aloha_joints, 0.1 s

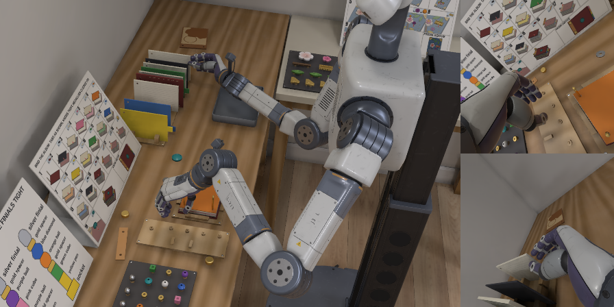R joints 13 -8 38 86 -56 -10 126, 608 -498 91, 98 -10 -14, -10 -99 2, 10, tips 15 35 124, 21 59 125, 4 59 125, -13 60 121, -27 62 110. L joints 26 45 -41 122 24 -82 51, 498 201 96, 0 0 -100, -100 0 0, 31, tips 15 -24 125, 21 -70 126, 4 -70 126, -12 -70 122, -28 -72 110. Torso joints 734. Base. Camera 230 1342 1325, 9 -75 -66, -98 -17 6
[0.452, 0.781, -0.712, 2.133, 0.412, -1.438, 0.887, 0.32, 0.015, -0.024, 0.125, 0.021, -0.070, 0.126, 0.004, -0.070, 0.126, -0.012, -0.070, 0.122, -0.028, -0.072, 0.110, 0.235, -0.144, 0.655, 1.506, -0.980, -0.183, 2.203, 0.10, 0.015, 0.035, 0.124, 0.021, 0.059, 0.125, 0.004, 0.059, 0.125, -0.013, 0.060, 0.121, -0.027, 0.062, 0.110, 0.734, 0.000, 0.000, 0.000]

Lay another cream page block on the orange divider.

[0.452, 0.781, -0.712, 2.134, 0.413, -1.438, 0.888, 0.32, 0.015, -0.024, 0.125, 0.021, -0.069, 0.126, 0.004, -0.070, 0.126, -0.012, -0.070, 0.122, -0.027, -0.072, 0.110, 0.284, -0.151, 0.682, 1.459, -1.032, -0.162, 2.217, 0.08, 0.015, 0.038, 0.124, 0.021, 0.057, 0.125, 0.004, 0.059, 0.125, -0.013, 0.059, 0.121, -0.027, 0.061, 0.110, 0.734, 0.000, 0.000, 0.000]
